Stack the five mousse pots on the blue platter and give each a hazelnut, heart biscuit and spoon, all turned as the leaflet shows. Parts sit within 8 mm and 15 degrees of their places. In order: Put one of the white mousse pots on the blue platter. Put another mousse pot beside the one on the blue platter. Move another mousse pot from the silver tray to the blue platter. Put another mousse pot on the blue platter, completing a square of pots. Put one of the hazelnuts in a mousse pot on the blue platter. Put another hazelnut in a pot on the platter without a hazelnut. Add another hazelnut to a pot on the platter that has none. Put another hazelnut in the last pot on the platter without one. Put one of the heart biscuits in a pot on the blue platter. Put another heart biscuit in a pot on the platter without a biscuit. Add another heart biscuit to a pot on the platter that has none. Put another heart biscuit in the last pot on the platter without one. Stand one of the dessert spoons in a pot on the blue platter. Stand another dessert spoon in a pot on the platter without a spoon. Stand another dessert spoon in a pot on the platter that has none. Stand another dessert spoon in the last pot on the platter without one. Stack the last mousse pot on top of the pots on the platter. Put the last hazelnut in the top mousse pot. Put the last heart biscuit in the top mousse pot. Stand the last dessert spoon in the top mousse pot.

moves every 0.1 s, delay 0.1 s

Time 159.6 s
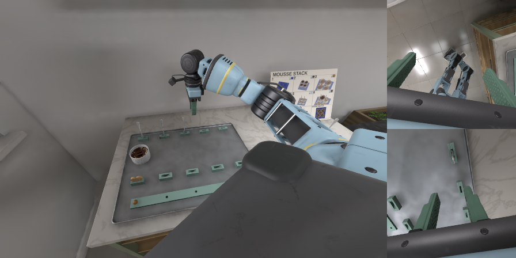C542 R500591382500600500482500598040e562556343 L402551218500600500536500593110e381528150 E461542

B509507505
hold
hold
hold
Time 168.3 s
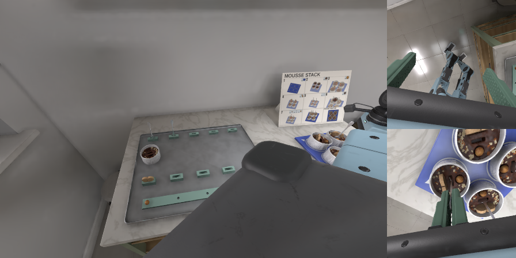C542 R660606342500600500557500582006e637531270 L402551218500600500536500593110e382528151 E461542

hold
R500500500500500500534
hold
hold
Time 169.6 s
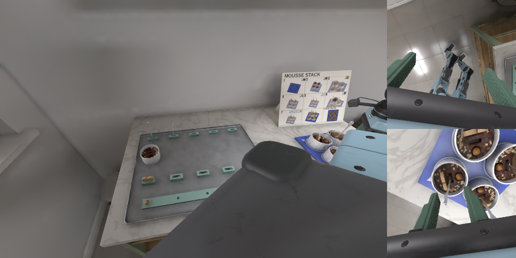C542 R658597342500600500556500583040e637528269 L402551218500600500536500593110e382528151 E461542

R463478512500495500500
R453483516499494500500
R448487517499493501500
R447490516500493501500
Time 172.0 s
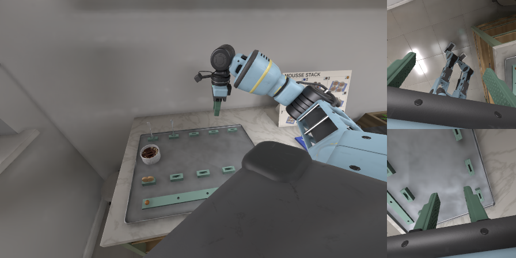C542 R519586373500600499501501600040e584554339 L402551218500600500536500593110e382528150 E461542

R445506506500493500500e454497513
R445506506501494501500
R445509505501494501500
R446512504500494500500
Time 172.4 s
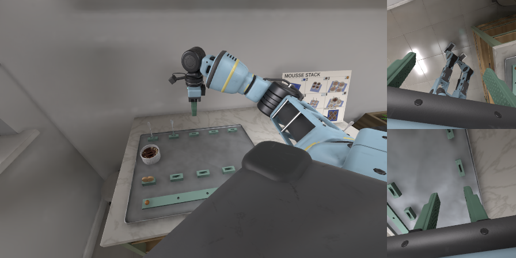C542 R495589376500600499491501600040e562554343 L402551218500600500536500593110e382528151 E461542

R449513504500494500500
R455516504501494500500
R469517503
R482516502
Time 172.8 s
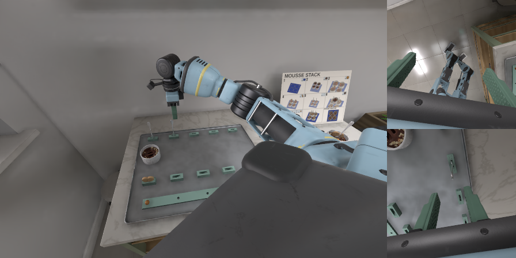C542 R476595377501600500483500599040e543555343 L402551218500600500536500593110e382528151 E461542

R493510501
R498504500
hold
hold
R501510501
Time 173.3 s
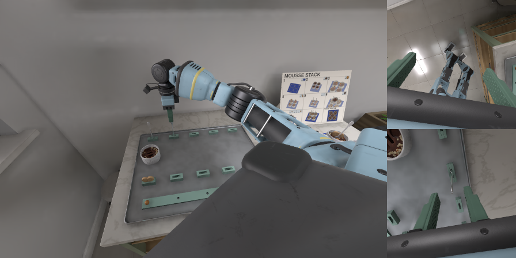C542 R474598377500600500484500599040e541556342 L402551218500600500536500593110e382528151 E461542

R501520501500500500482
R501527501
R500526501
R500520500
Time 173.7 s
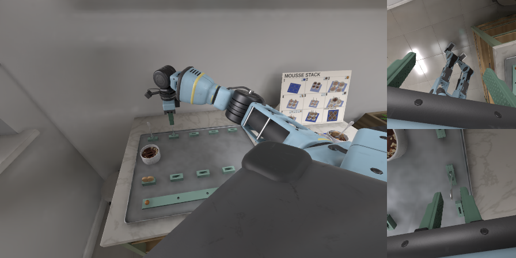C542 R474606378500600500484500599022e542561341 L402551218500600500536500593110e382528150 E461542

R500512499
R500506500
hold
hold
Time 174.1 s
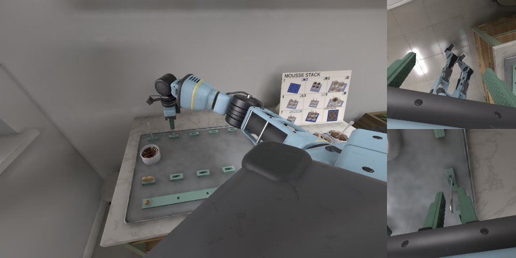C542 R474611378500600500484500599022e542562341 L402551218500600500536500593110e382528151 E461542

R500500500500500500478
hold
hold
hold
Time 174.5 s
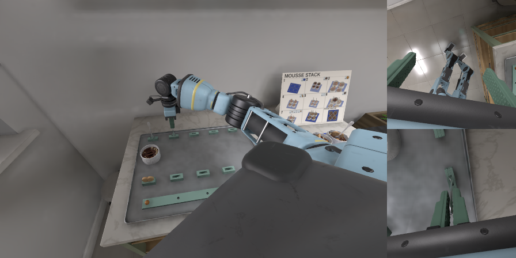C542 R474611378500600500483500599002e542562341 L402551218500600500536500593110e382528151 E461542

hold
hold
R500488500
R501477500500501500500e502487503
R508469502500506501500e509484504
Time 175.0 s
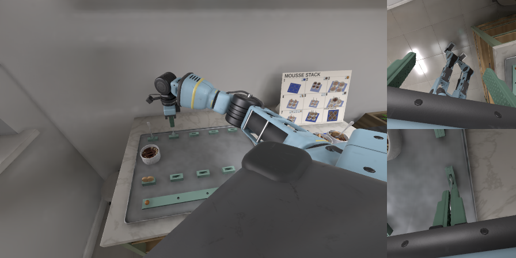C542 R474606378500600500484500599002e542560342 L402551218500600500536500593110e382528150 E461542

R518467503499511500500
R531466505499515500500
R542469506500518500500
R549472508500519500500
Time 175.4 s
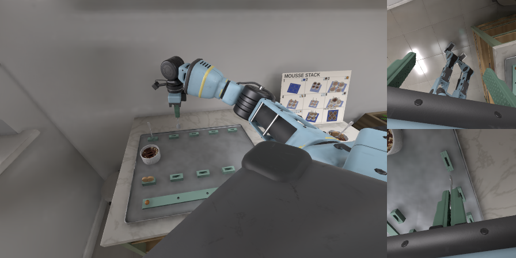C542 R487592380500600500506500600002e553555344 L402551218500600500536500593110e382528151 E461542

R550475507499518500500e542486500
R551478506499518500500e544483498
R552480505500519500500e543487495
R553483504500518500500e541493492
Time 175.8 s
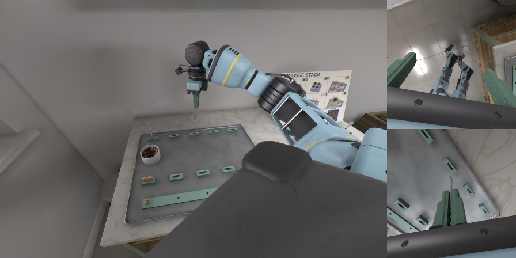C542 R509582383499600500534500594002e572549342 L402551218500600500536500593110e382528151 E461542

R553483504500518500500e539493490
R554485503499518499500
R554485502499518500500
R555487501500519500500
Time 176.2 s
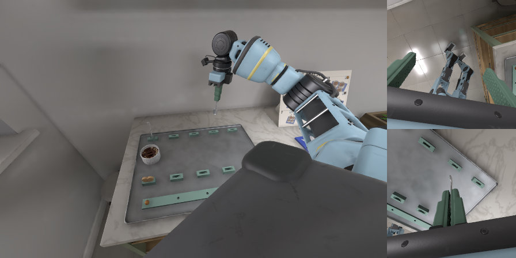C542 R533575384499600500558501581002e589546337 L402551218500600500536500593110e382528150 E461542

R555489500500519499500
R555489499500518500500
R556490498500518500500
R555492497500518500500
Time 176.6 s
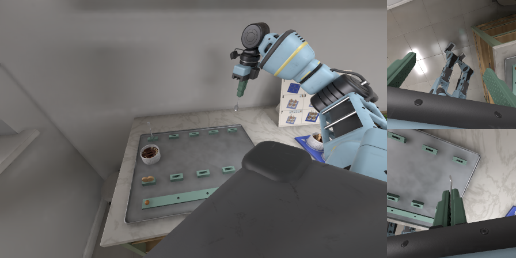C542 R557571384499600500579500562002e604544329 L402551218500600500536500593110e382528150 E461542

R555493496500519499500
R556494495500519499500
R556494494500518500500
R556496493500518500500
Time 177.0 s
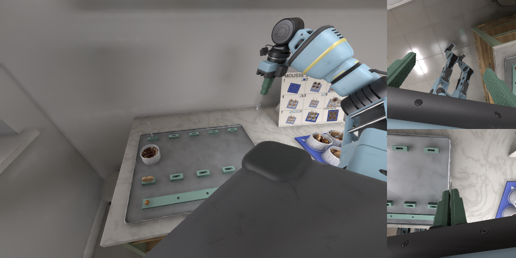C542 R581568382500600500593500537002e616541318 L402551218500600500536500593110e382528150 E461542

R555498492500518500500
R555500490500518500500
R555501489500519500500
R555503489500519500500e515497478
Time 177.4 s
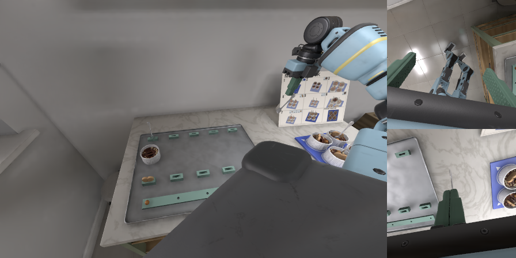C542 R606568378499600500600501510000e625538307 L402551218500600500536500593110e382528150 E461542

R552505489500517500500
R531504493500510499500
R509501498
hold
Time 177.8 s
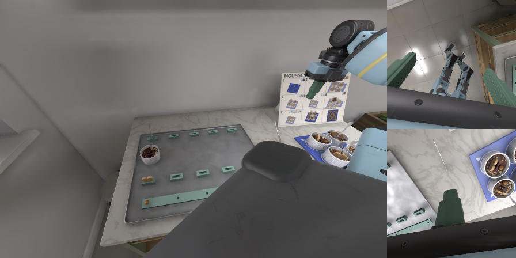C542 R620569375500600500600500494000e628538302 L402551218500600500536500593110e382528151 E461542

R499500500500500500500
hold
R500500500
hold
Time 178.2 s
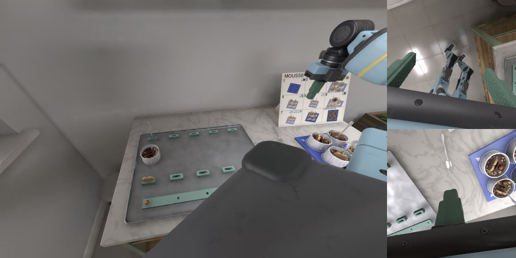C542 R619569375500600500600500494000e628538301 L402551218500600500536500593110e382528151 E461542

R500500500500499500526
R500506501499490500500
R500513503497478500500
R499517504496470499500
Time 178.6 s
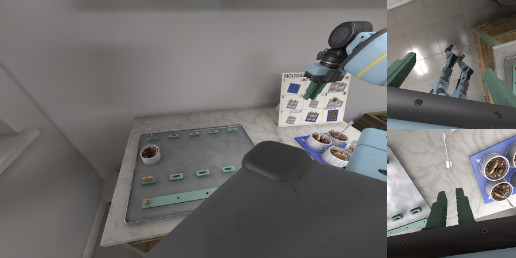C542 R620572376500600498600500510026e628538302 L402551218500600500536500593110e382528151 E461542

R499518505497467499500
R500518505497466499500
R500518504497466498500
R500518505497466497500
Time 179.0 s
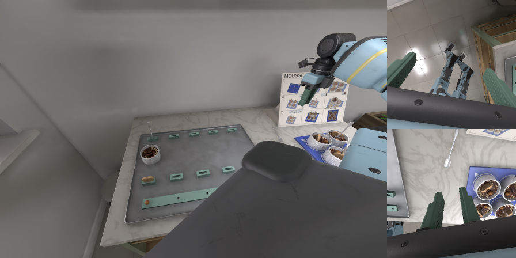C542 R619580378503600494582501557026e626538305 L402551218500600500536500593110e382528151 E461542

R500518505497466497500
R500518506498467497500
R501518506499467496500
R501518506499466496500
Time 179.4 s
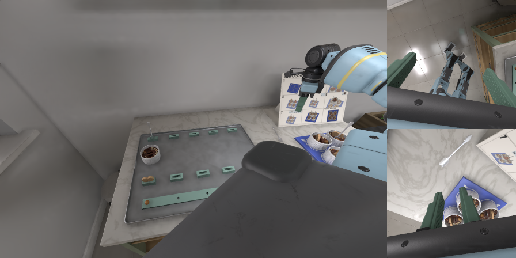C542 R619588380511599494544500590026e625539306 L402551218500600500536500593110e382528151 E461542

R501518506499466496500e500502501
R500518507499466496500e501504498
R500518507500467496500
R500518507500467496500
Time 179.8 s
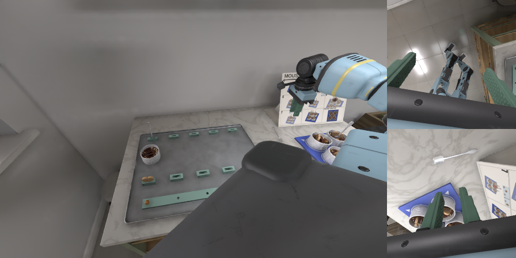C542 R619596383518598501494500600026e625539306 L402551218500600500536500593110e382528150 E461542

R501517507501466496500
R500517507501466497500
R499518507502467497500
R499519507502466497500
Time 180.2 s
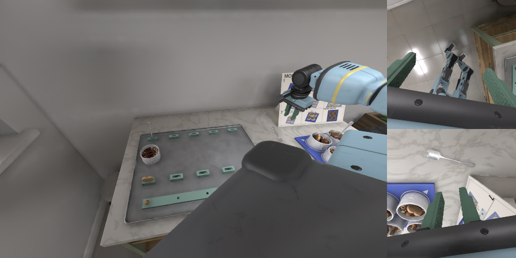C542 R619604386520597513446500584026e626538304 L402551218500600500536500593110e382528151 E461542

R499517508503466497500
R498517508503466497500
R498518507503467497500e503501495
R497518507504467498500e503503496
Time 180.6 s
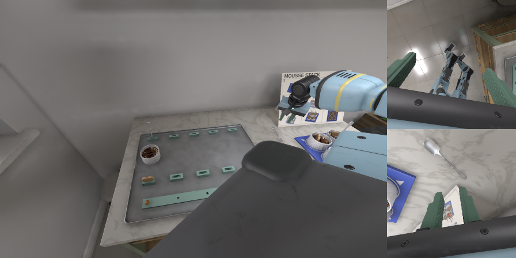C542 R619612389514596526411501546026e628538302 L402551218500600500536500593110e382528151 E461542

R497518507504467499500e503504495
R498517506503472499500
R498515505502480500500
R499510503501488500500
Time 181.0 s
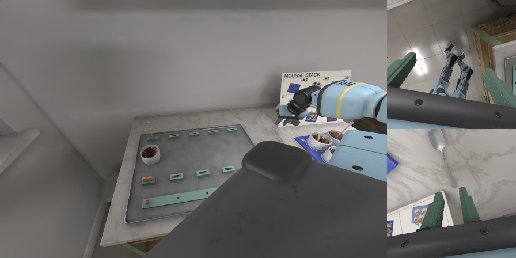C542 R617620392502594534400500507026e628540302 L402551218500600500536500593110e382528151 E461542

R500504501
hold
hold
R500508500500501500496
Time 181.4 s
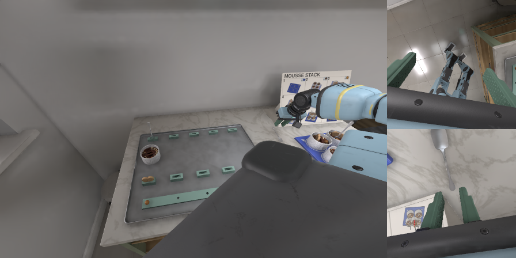C542 R617621392501594534400500503026e628540302 L402551218500600500536500593110e382528151 E461542

R500517500500502500500
R499519500500502500500
R499517500
R500512500
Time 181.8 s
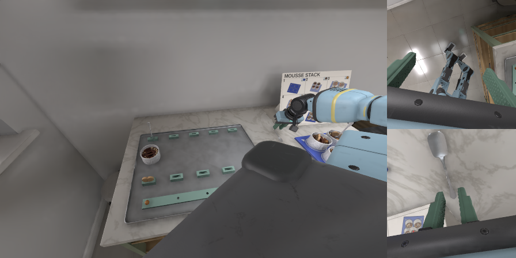C542 R617628392502594534400500505022e626541305 L402551218500600500536500593110e382528150 E461542

R500508500
R500505500
R500504500
R500505500
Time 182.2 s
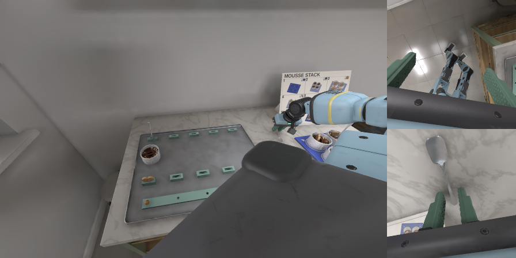C542 R617631392502594534400500505022e626542306 L402551218500600500536500593110e382528151 E461542

R500505500
hold
hold
R500502501
R500503501
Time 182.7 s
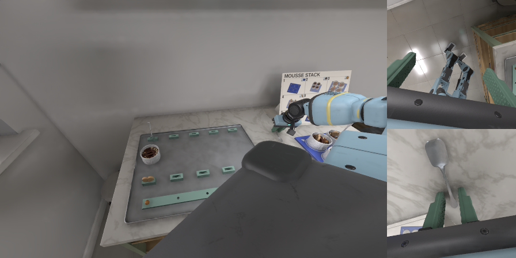C542 R617632392502594534400500505022e625542307 L402551218500600500536500593110e382528151 E461542

hold
hold
R501502501
R500500501
hold
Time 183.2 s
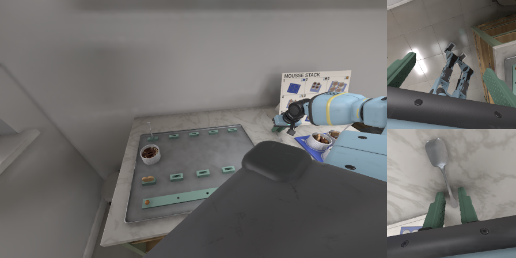C542 R617632392502594534400500505022e625542307 L402551218500600500536500593110e382528151 E461542

hold
hold
R501500500501500500478
hold
hold
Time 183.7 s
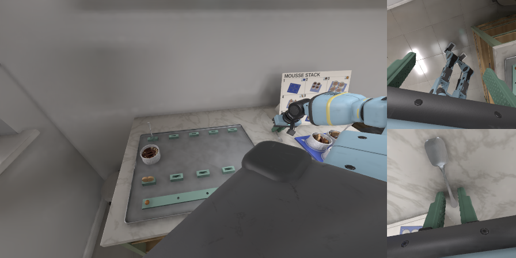C542 R617632392502594535400500505007e626542306 L402551218500600500536500593110e382528151 E461542

hold
hold
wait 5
R497495495500502500500
R495490488500504500500
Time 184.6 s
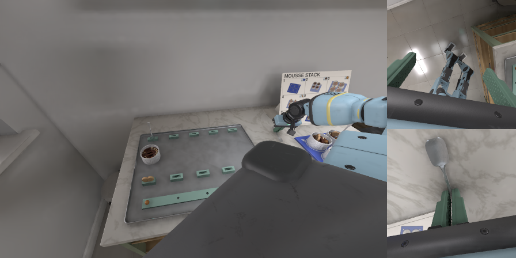C542 R617632392502594535400500506005e626541305 L402551218500600500536500593110e382528151 E461542

R492490477500507500500
R488493469499510500500
R487497465499511500500e509491482
R487500466500511500500e508493482
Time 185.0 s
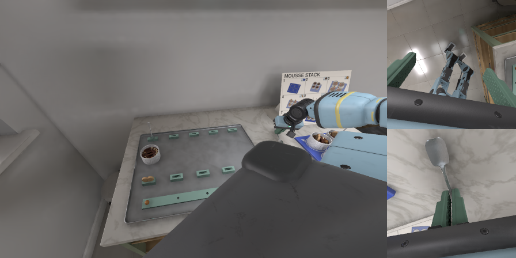C542 R613628381506594534402500518005e630537298 L402551218500600500536500593110e382528151 E461542

R487503467500511500500e506495486
R488506469499510500500
R491507477500507501500
R495508484500505500500
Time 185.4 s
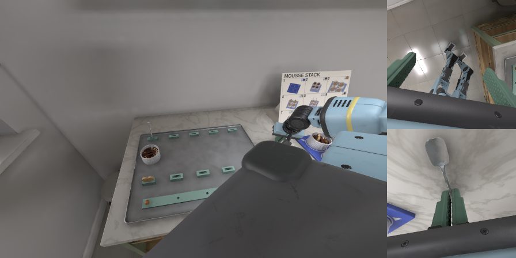C542 R608630367512594532405500533005e632535293 L402551218500600500536500593110e382528151 E461542

R497507491
R498506496499501500500
hold
hold
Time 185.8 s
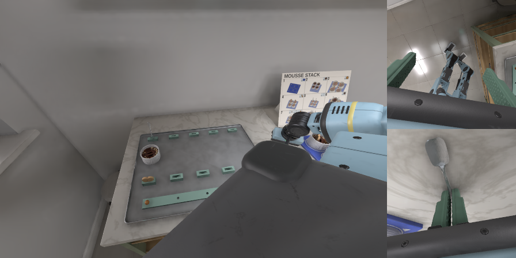C542 R607632364513594532407500536005e632535293 L402551218500600500536500593110e382528151 E461542

hold
hold
R500501500500500500522
hold
hold
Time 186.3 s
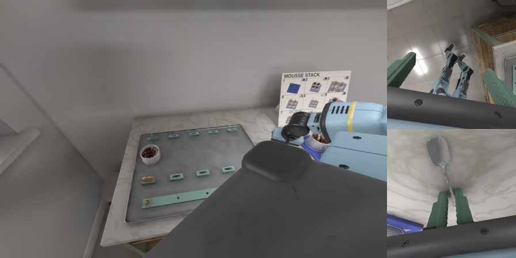C542 R607632364513594532407501536026e632535293 L402551218500600500536500593110e382528151 E461542

hold
R498499500496500502500
R498495499490500504500
R499491498486500506500
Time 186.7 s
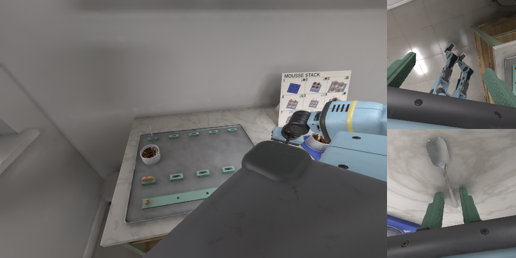C542 R607631363510596525407501536027e632534293 L402551218500600500536500593110e382528151 E461542

R499491497483501507500
R499493497483500507500
R498494497483500507500
R498495497483500507500
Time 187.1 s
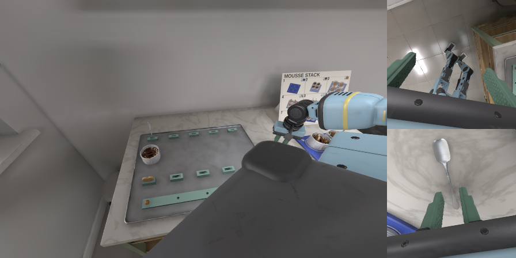C542 R606628362500600500407500536027e630536298 L402551218500600500536500593110e382528151 E461542

R498497497483500507500
R499499497483500506500
R499499497483500506500
R499500497483500507500
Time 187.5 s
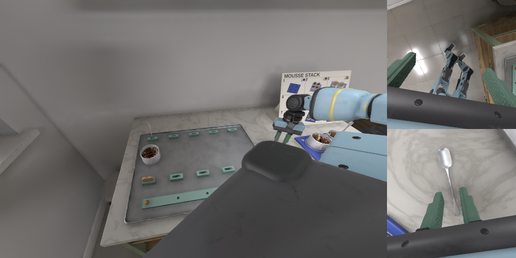C542 R606627361490596474407500536027e625540306 L402551218500600500536500593110e382528151 E461542

R499500497483500507500
R499500498487500505500
R499500499
hold
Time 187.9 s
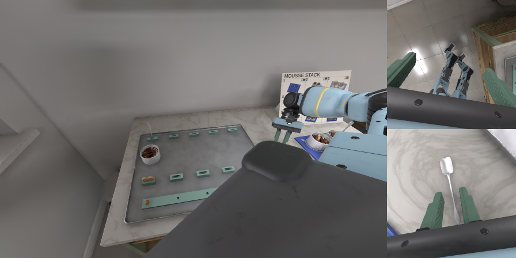C542 R605627360484589458407500536027e620545313 L402551218500600500536500593110e382528150 E461542

hold
hold
R500506500500501500496
R500511499500502500500
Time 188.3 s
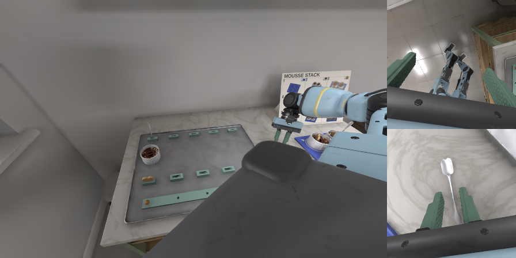C542 R605628360483589458407500537027e620545313 L402551218500600500536500593110e382528151 E461542

R499510498
R500507499
R500506500
R500505500
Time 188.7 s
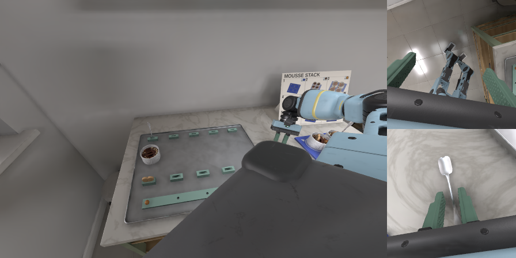C542 R605631359483589458407500538023e620546314 L402551218500600500536500593110e382528151 E461542

R500505500
R500504500
hold
R500505500
